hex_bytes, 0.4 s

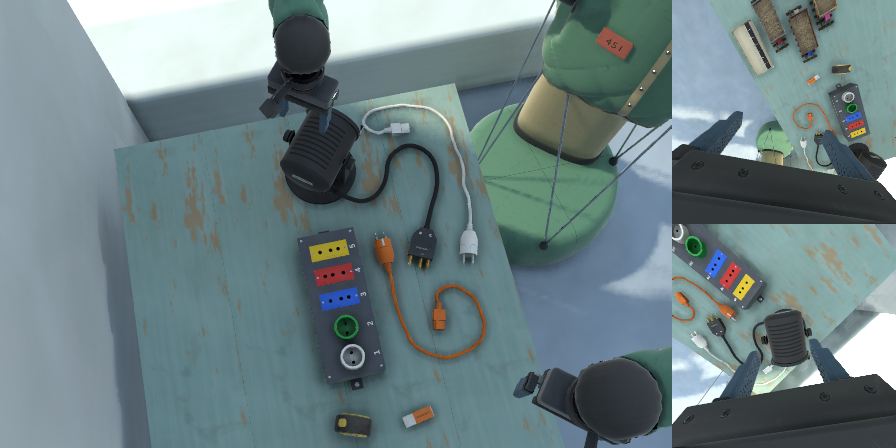R -62 1142 581, -3 100 -8, -91 0 41, 68. L 305 1002 63, 0 100 0, -89 0 47, 110. Camera 1470, 0 95 32, 100 0 0

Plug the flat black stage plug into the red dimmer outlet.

7B0444AA580C87679C610800800800800800800000
